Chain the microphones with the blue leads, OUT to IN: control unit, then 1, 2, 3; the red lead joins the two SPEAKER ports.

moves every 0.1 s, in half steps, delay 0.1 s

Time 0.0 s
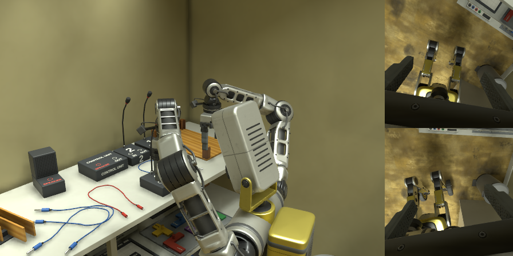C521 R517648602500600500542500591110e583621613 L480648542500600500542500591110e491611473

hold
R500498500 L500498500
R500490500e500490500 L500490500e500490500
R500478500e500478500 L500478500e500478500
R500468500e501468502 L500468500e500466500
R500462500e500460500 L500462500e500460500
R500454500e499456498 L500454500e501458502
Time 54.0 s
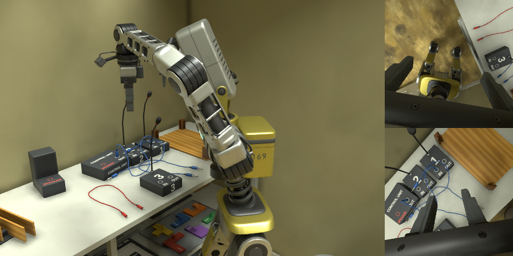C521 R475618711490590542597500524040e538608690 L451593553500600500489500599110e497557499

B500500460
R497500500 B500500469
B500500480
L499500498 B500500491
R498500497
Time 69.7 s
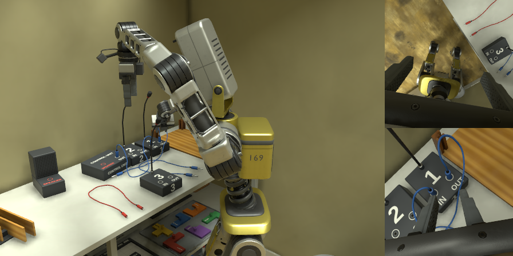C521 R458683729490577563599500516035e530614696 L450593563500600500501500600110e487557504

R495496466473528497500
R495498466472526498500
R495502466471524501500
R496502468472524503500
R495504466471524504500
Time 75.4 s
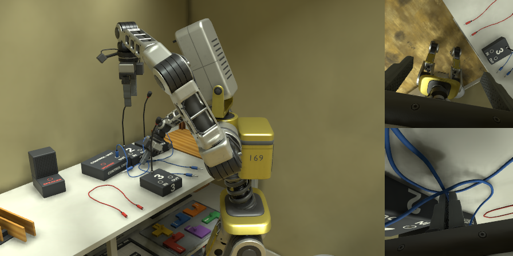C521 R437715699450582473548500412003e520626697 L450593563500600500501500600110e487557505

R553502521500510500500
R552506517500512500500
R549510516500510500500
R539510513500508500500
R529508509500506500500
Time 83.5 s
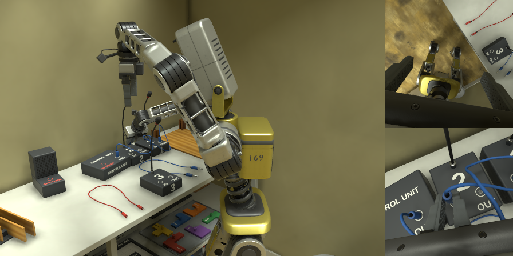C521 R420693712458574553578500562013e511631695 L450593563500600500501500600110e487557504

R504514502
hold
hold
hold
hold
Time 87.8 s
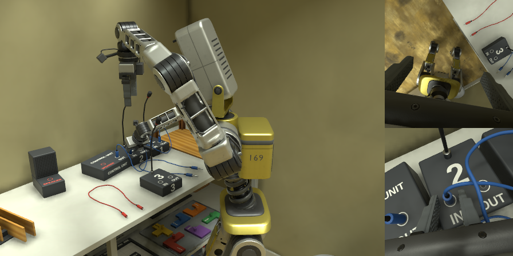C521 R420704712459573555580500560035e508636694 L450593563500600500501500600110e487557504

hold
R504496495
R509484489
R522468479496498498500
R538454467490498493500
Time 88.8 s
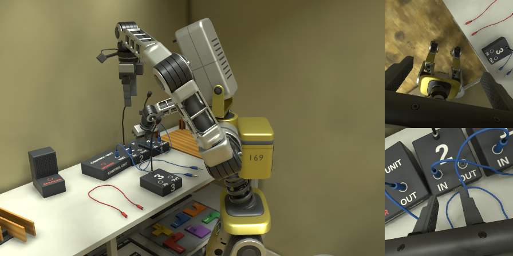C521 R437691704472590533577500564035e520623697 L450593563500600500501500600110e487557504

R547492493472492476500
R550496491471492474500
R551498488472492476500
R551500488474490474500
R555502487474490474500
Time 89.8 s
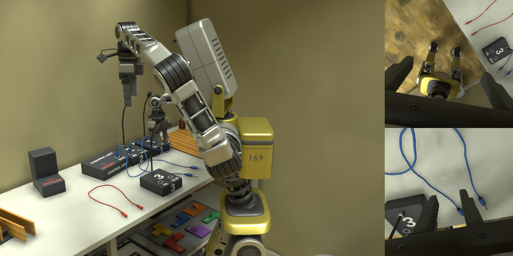C521 R465691697516598487564500577035e525618697 L450593563500600500501500600110e487557504

R561508482479488471500
R563510484480486470500
R564512486482484471500
R569516487482484471500
R573520489483482473500
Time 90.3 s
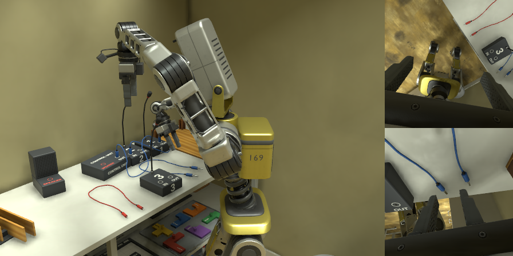C521 R482693693544585472553500585035e524620697 L450593563500600500501500600110e487557504

R572526494487480475500
R569534499491478481500
R556534502495478489500
R539528506499484498500
R522520504501490502500
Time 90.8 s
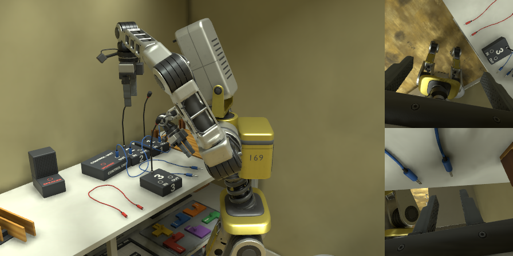C521 R500702692563574476535500594035e524620697 L450593563500600500501500600110e487557504

hold
R501502502
hold
R500500500
R499506498
R500516500
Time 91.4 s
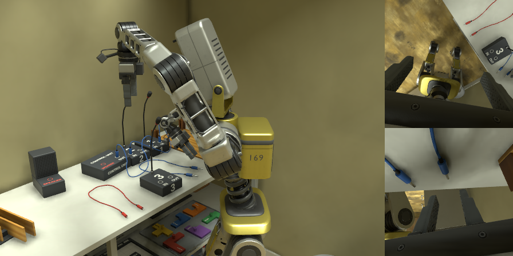C521 R502703692563574477534500594035e524620697 L450593563500600500501500600110e487557504

R498528501
R498538501
R498544501500498500500
R500546500
R500540500
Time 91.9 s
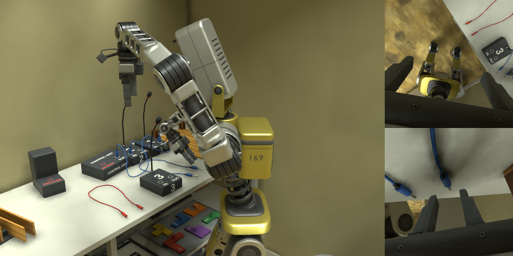C521 R501711693563574478533500594035e521624697 L450593563500600500501500600110e487557504

R500532500
R498520501
hold
R500502500
R500502500500500500465
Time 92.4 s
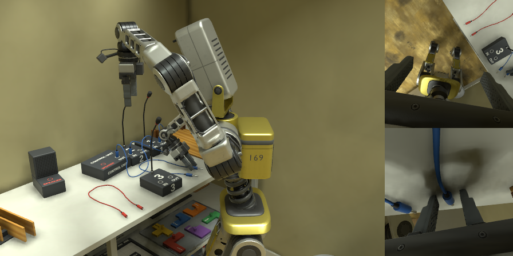C521 R501719693563574478533500594035e519629696 L450593563500600500501500600110e487557504

hold
hold
hold
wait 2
R498488501501500504500
R494470502504500509500
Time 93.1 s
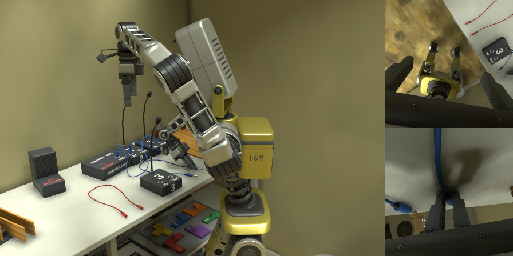C521 R501718693563574478533500594013e519628697 L450593563500600500501500600110e487557504

R489446505506500515500
R485428506508502521500e547440500
R477416509508502529500e562438494
R469414512511502532500e563440488
R465422516512502533500
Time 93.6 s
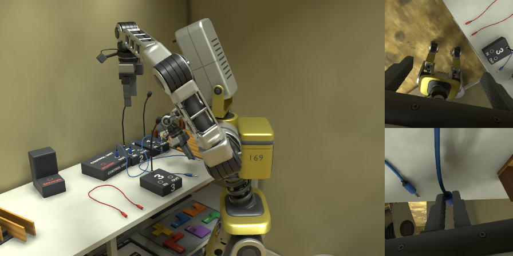C521 R496701695546587484534500594013e533612696 L450593563500600500501500600110e487557504

R460432517513502535500
R457442519513504535500
R454450521513504535500
R451456521513502535500
R451462521512502533500
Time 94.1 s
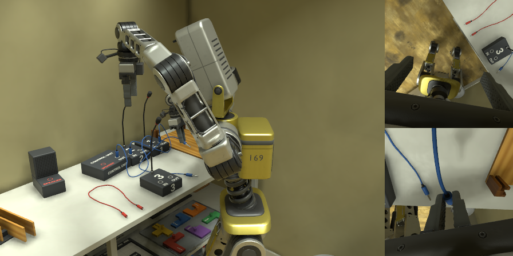C521 R485684700515599495536499593013e544604691 L450593563500600500501500600110e487557504

R448468523513502535500
R446472524513502535500
R446476524513502535500
R444476526515502534500
R443478527515502534500e512512499
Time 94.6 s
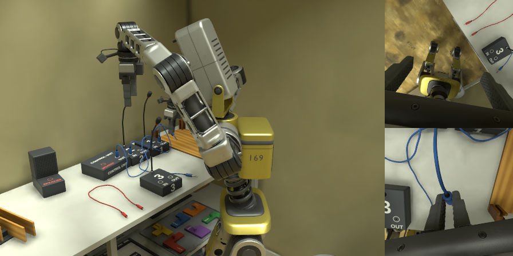C521 R470676706483598507538500592013e549603690 L450593563500600500501500600110e487557504

R440478526514502537500
R437478529514502537500
R434478531515502534500
R428478533515502534500
R422480535515502534500
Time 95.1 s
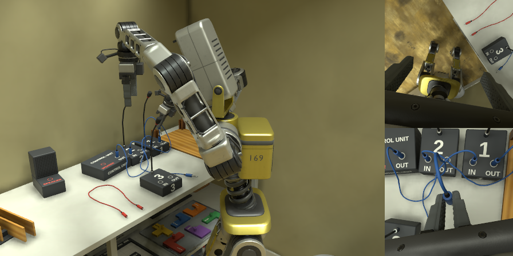C521 R455670713455587519540500592013e549606690 L450593563500600500501500600110e487557504

R415488537514500529500
R415498540512500523500
R423512537509500519500
R435526530506500515500
R460544517504502509500
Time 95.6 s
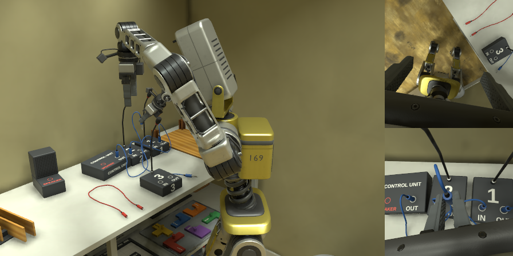C521 R433668723435571528540500592013e537613695 L450593563500600500501500600110e488557505

R488558507504502505500
R504562499
R509560496
R511558495
R509556496
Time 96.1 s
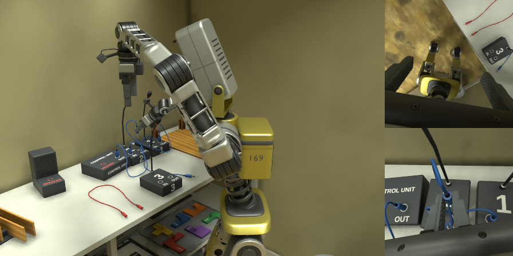C521 R428683725432567530540500591013e531617696 L450593563500600500501500600110e487557504

R508546497
R506534498
R504518499
hold
R500500500
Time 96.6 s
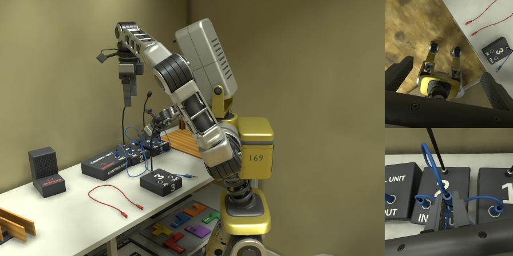C521 R430694724432567530540500591013e528619697 L450593563500600500501500600110e487557505

hold
R497500500
R491500501
R484500505
R476502505
R475506503
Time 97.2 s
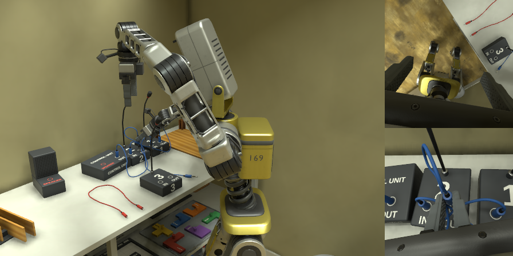C521 R428694725432567530541500591013e526621697 L450593563500600500501500600110e487557505

R486510501
R499510498
R510506497
R519504496
R525502497
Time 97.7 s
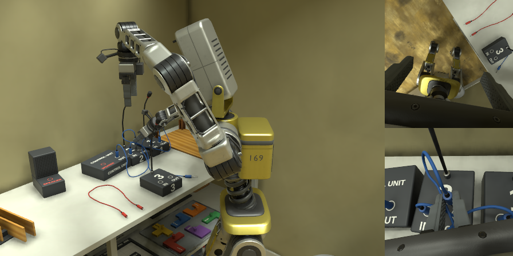C521 R426695725432567530540500591013e524622697 L450593563500600500501500600110e487557505

R522500499
R513500498
R506502498
R502504499
R500504500
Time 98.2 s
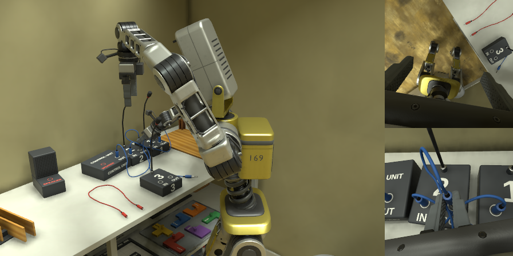C521 R430696724432567530541500591013e527620697 L450593563500600500501500600110e487557505

R500508500
R500510500
R500508500
hold
hold
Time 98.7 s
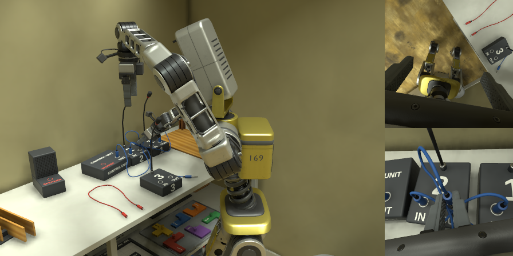C521 R430698724432567530540500591013e527621697 L450593563500600500501500600110e487557505

hold
hold
hold
R501502502
hold
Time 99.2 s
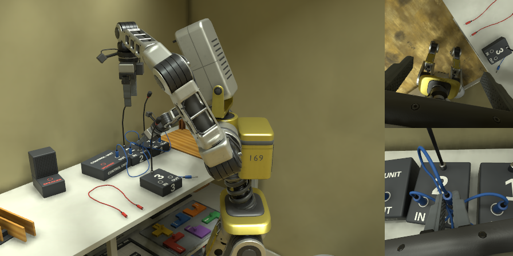C521 R430698724432567530540500591013e527621697 L450593563500600500501500600110e487557505

R501502502500500500500
R501500502
hold
hold
hold
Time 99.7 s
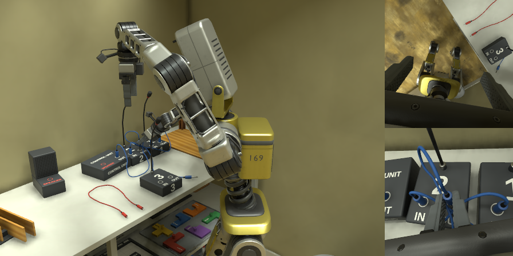C521 R430698724432567530540500592013e527621697 L450593563500600500501500600110e487557505

hold
hold
R501514502
R500528500
R500534500
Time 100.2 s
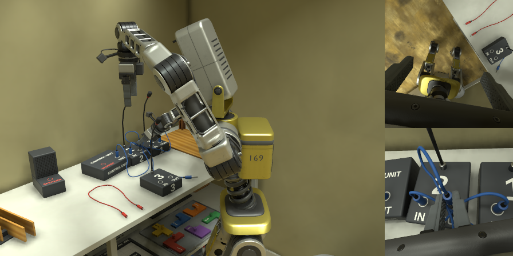C521 R430699724431566530540501592013e526621697 L450593563500600500501500600110e487557505

R501538502
R501536502
R501540502
R503546500
R503546500
